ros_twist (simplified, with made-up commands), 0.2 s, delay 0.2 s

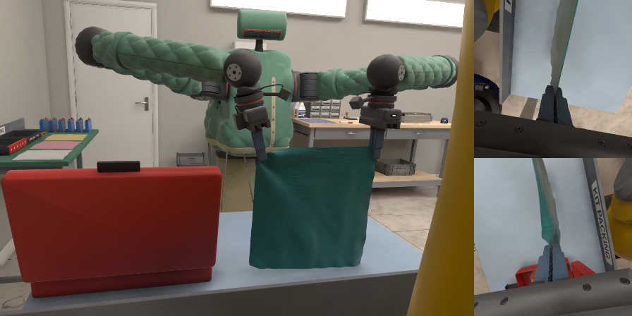R 813 -196 319, 1 27 -96, 100 -2 0, 2. L 817 113 320, 0 0 -100, -100 1 0, 2. Base. Camera 1623 -450 504, -95 23 -22, 22 97 4

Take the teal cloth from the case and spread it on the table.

right_twist: {linear: {x: -0.098, y: -0.002, z: -0.085}, angular: {x: 0.01, y: -0.01, z: 0.04}}
right_gripper: {position: 0.000}
left_twist: {linear: {x: -0.102, y: 0.000, z: -0.087}, angular: {x: 0.01, y: -0.02, z: -0.04}}
left_gripper: {position: 0.000}
cmd_vel: {linear: {x: 0.000, y: 0.000}, angular: {z: 0.00}}
